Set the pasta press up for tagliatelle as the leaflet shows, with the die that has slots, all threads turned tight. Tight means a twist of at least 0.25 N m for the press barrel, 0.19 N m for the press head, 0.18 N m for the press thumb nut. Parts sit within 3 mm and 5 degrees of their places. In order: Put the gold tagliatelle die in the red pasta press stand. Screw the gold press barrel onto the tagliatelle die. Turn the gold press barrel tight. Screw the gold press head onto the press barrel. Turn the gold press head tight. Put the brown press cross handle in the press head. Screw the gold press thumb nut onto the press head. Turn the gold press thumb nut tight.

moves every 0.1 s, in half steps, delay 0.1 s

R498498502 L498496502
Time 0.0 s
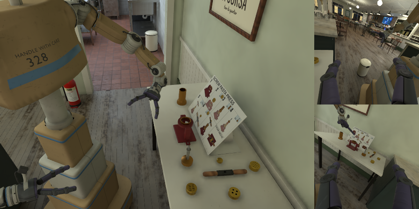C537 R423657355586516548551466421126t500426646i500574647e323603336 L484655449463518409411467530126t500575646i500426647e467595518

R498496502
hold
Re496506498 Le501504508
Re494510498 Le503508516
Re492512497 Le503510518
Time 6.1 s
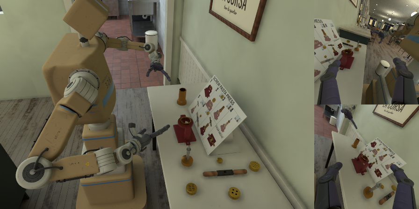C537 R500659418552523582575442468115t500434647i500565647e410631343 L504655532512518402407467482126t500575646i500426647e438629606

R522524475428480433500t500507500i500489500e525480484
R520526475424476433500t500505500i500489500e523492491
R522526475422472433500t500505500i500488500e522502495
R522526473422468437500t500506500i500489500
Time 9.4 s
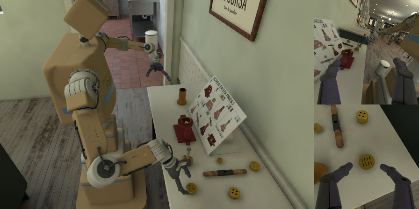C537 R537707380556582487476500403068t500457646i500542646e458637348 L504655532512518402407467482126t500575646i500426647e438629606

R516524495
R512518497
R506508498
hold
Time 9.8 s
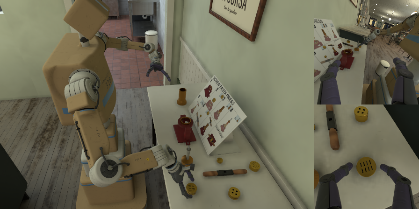C537 R541712379556582487476500403068t500457646i500542646e459640350 L504655532512518402407467482126t500575646i500426647e438629606

R498498500498500498500
hold
hold
R498496500
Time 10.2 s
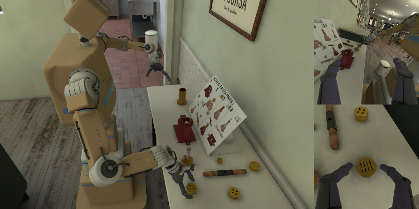C537 R541712379556581486476500403068t500457646i500542646e459640350 L504655532512518402407467482126t500575646i500426647e438629606

hold
Rt500505500i500495500
hold
Rt500505500i500495500
Rt500505500i500495500
Rt500505500i500495500
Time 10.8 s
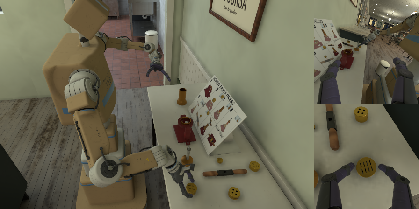C537 R541712379556581486476500403058t500462646i500537647e459640350 L504655532512518402407467482126t500575646i500426647e438629606

Rt500505500i500495500
Rt500506500i500495500
Rt500506500i500495500
Rt500500499i500495500
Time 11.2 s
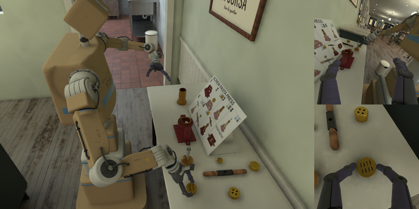C537 R541712379556581486476500403047t500468647i500532647e459640350 L504655532512518402407467482126t500575646i500426647e438629606

Rt500505499i500493499
Rt500515496i500479494
Rt500525492i500468488
R500486502502498500500t500526491i500466486
R504464504502496502500t500526491i500465486
R517440511502494502500
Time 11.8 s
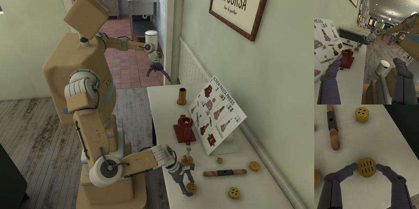C537 R541711379556582487477500403043t500470646i500529646e459640350 L504655532512518402407467482126t500575646i500426647e438629606

R536426526502492502500
R551424543502490502500
R559428554502488502500
R560434564504488502500
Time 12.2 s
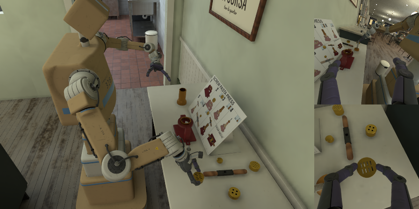C537 R550697386555583492484501401043t500470646i500530646e467638353 L504655532512518402407467482126t500575646i500426647e438629606

R556442572504488502500e574482559
R549450577502486502500e573466555
R547454585502486502500e571454553
R536462588502486500500e561458556
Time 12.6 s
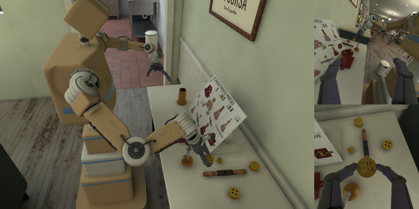C537 R562686402554584500494503400043t500470646i500530646e483634365 L504655532512518402407467482126t500575646i500426647e438628606

R526468594502484500500e550464557
R516476597502482500500e540476559
R506480601502480500500e532486560
R493484604502480500500e528482558
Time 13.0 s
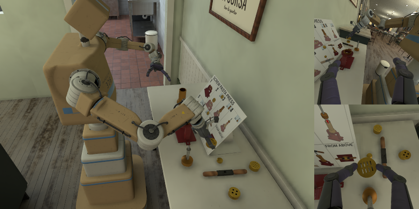C537 R568681424553584507507504400043t500470646i500530646e494626377 L504655532512518402407467482126t500575646i500426647e438629606

R482488599500480498500e523484552
R470490596500478498500
R460492594500478498500
R450494589498478498500e509498541
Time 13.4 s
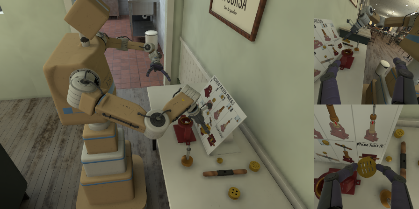C537 R564679446552584516523504403043t500470646i500530646e499623388 L504655532512518402407467482126t500575646i500426647e438629606

R440496586498476496500e508496539
R435498580500476496500e506494530
R432500568500476496500e504496524
R437506550498478496500e501504518
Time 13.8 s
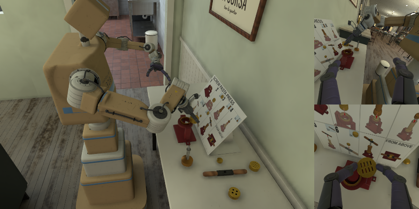C537 R551679465551583524540502408043t500470646i500530646e500623396 L504655532512518402407467482126t500575646i500426647e438628606

R454514531498480498500e498510506
R473514514500486498500
R488506503
R496498498500498500500
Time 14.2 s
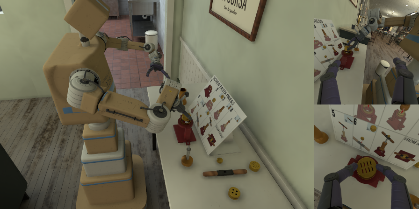C537 R543683472550582529551500414043t500470646i500530646e500625398 L504655532512518402407467482126t500575646i500426647e438628606

hold
hold
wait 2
R498494496
hold
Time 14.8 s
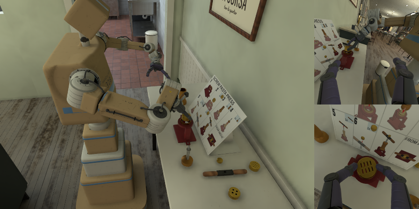C537 R543683472549582529551500414043t500470646i500530646e500625398 L504655532512518402407467482126t500575646i500426647e438628606

R496494498
R496494498
hold
R498496498
R496504496
R496514496
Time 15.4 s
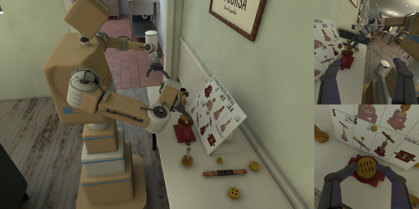C537 R543682472549582529551500414043t500470646i500530646e500625398 L504655532512518402407467482126t500575646i500426647e438628606

R496516496
R496516496
R498512498
R498508498
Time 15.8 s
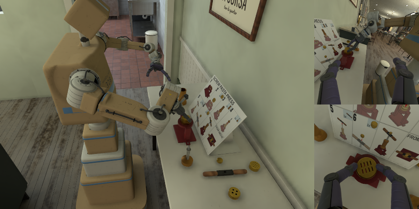C537 R543687472549582529551500414043t500470646i500530646e499627397 L504655532512518402407467482126t500575646i500426647e438628606

hold
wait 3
R496498500t500519494i500472490
Rt500506499i500490498
Rt500499500i500501500
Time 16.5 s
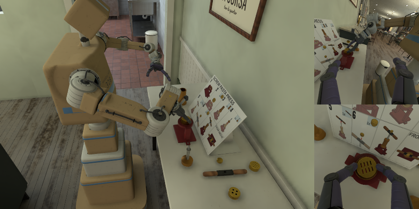C537 R543688471550582529551500414043t500470646i500530646e499628397 L504655532512518402407467482126t500575646i500426647e438628606

R498498498t500497500i500503500
Rt500495500i500504500
Rt500488500i500511500
Rt500490500
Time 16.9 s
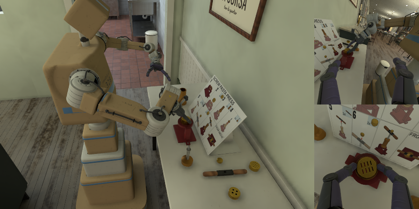C537 R543688472549582529551500414050t500467646i500533647e499628397 L504655532512518402407467482126t500575646i500426647e438628606

Rt500494500i500506500
hold
hold
R496494498
R492476495
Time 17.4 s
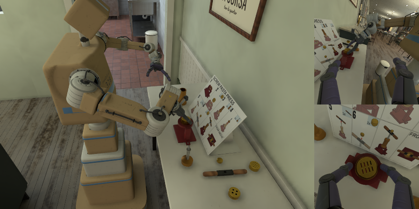C537 R543688472549582529551500414068t500457646i500542647e499628397 L504655532512518402407467482126t500575646i500426647e438628606

R491456491
R492450494
R494456496
R496472498e508478506
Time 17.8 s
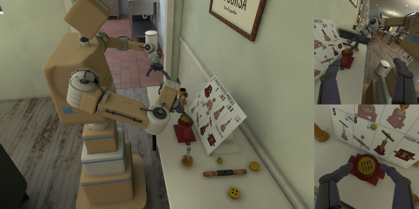C537 R541681471550582530551500414068t500457646i500542647e500624396 L504655532512518402407467482126t500575646i500426647e438628606

Re506486504
hold
hold
B500500501
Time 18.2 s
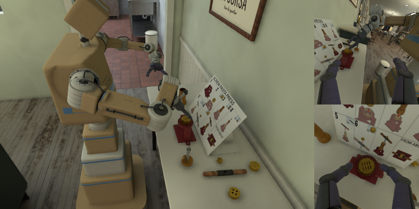C537 R541678471549582529551500414068t500457646i500542647e501621397 L504655532512518402407467482126t500575646i500426647e438629606

B501500506
B502501515
B502501525
B503501535
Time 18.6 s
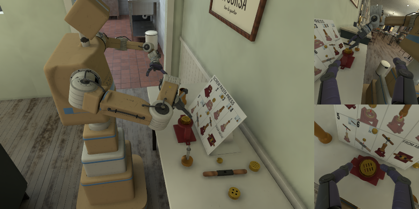C537 R542678474549582530553500415068t500457646i500542647e503621399 L503655534515518403408467480126t500575646i500426647e435629607

B504502545
B505503553
B506503561
B506503567
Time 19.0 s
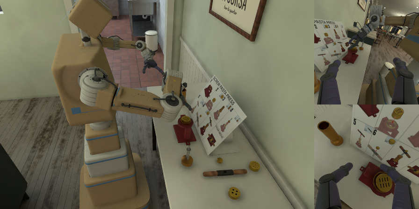C537 R542678492544582537564500423068t500457646i500542647e514621413 L496655547527518405411467468126t500575646i500426647e419629610

B506503572
B507503577
B507503578
B507503579
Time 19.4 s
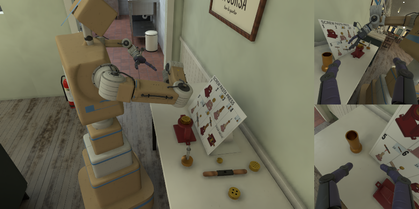C537 R538678520535582545579500439068t500457646i500542647e527621437 L481655564547518414420467450126t500575646i500426647e392629609

B507503578
B507503575
B507503572
B506503567
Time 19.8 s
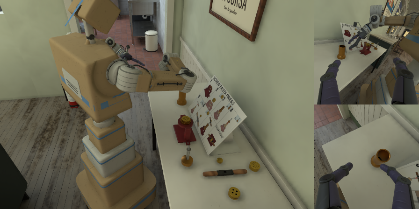C537 R526678550524582552591500459068t500457646i500542647e536621467 L461655579566518427434467432126t500575646i500426647e364629602

B506503561
B505502553
B504502543
B503502534
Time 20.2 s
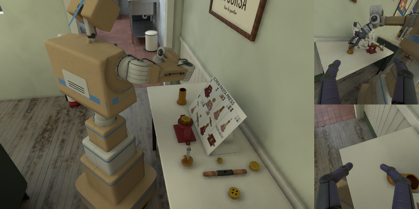C537 R512678571514582556597500477068t500457646i500542647e537621491 L443655588579518441448467421126t500575646i500426647e343629591

B502501524
B501500514
hold
hold
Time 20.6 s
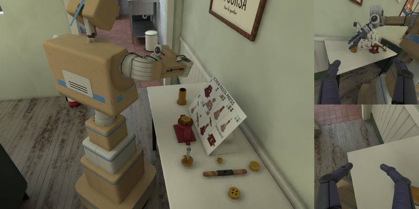C537 R505678579509582557599500484068t500457646i500542647e536621501 L434655590583518447454467417126t500575646i500426647e335629586

hold
hold
R517494485494502502500e510482497
R538488472486502503500e520458493
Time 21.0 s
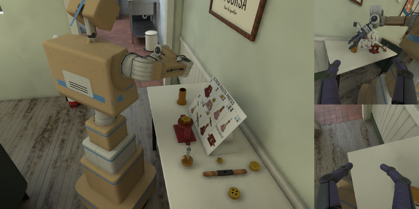C537 R506678578509582556599500484068t500457646i500542647e536621501 L435655590583518447454467417126t500575646i500426647e335629586

R559482462478504507500e529442486
R573480455471506508500e527426486
R579486449467506508500e525424482
R584492445465508508500e515430487
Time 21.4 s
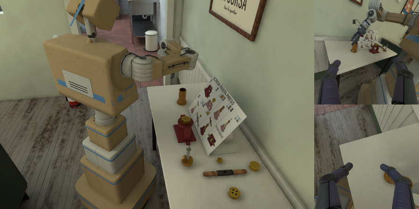C537 R519675570507591541598501481068t500457646i500542647e542609498 L435655590583518447454467417126t500575646i500426647e335629586

R586500443467508508500e511440489
R586506445469508508500e500448496 Le506500502
R582510447467506508500e487456511
R573512453468506506500e476466527
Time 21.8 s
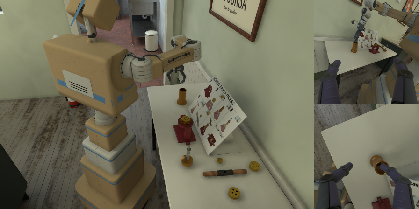C537 R538677557502598517597502475068t500457646i500542647e545596494 L435655590583518447454467417126t500575646i500426647e335629586

R548520469476506502500e470488536
R525526482482504501500e467504540
R509518491490502499500
hold
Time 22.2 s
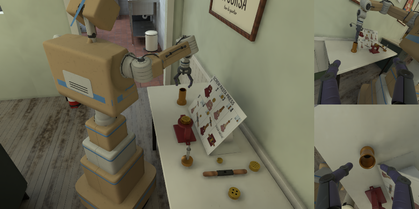C537 R547682551500600500596500471068t500457646i500542647e540592500 L435655590583518447454467417126t500575646i500426647e335629586

hold
R498498496500500500500
hold
hold
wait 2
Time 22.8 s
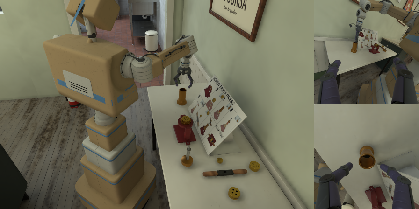C537 R547682551500600500596500471068t500457646i500542647e539592501 L435655590583518447454467417126t500575646i500426647e335629586

R498498496
hold
R498498496
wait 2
R500512496
R502524496
R502532496
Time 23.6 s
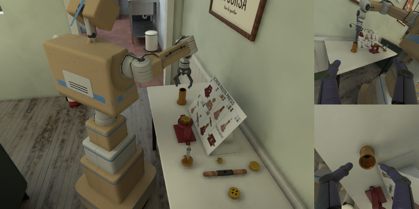C537 R547683551500600500596500471068t500457646i500542647e539593501 L435655590583518447454467417126t500575646i500426647e335629586

R500534498
R500532496
R500524496
hold
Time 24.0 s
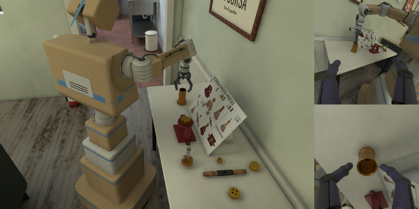C537 R547691551500600499596500471068t500457646i500542647e539598502 L435655590583518447454467417126t500575646i500426647e335629586

R498500496
hold
R500498496
Rt500505500i500495500
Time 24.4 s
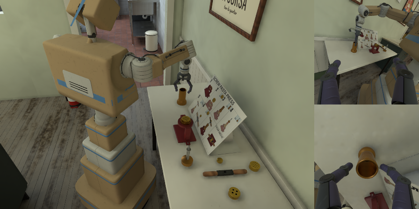C537 R547692551500600500596500471068t500457646i500542647e539599502 L435655590583518447454467417126t500575646i500426647e335629586

hold
Rt500505500i500495500
Rt500505500i500495500
Rt500505500i500495500
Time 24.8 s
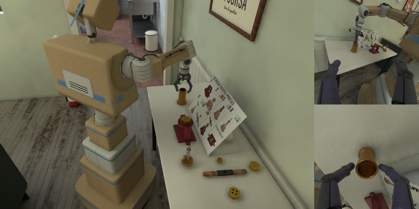C537 R547693551500600500596500471058t500463646i500537647e539599502 L435655590583518447454467417126t500575646i500426647e335629586

Rt500505500i500495500
Rt500505500i500495500
Rt500505500i500495500
Rt500504499i500494499
Rt500513497i500481495
Rt500521493i500468489
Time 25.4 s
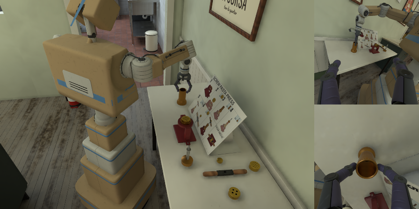C537 R547693551500600500596500471045t500469646i500531646e539599502 L435655590583518447454467417126t500575646i500426647e335629586

Rt500524491i500465486
R498494498t500525491i500464486
R494472500
R490446503
R481416509
R471396512
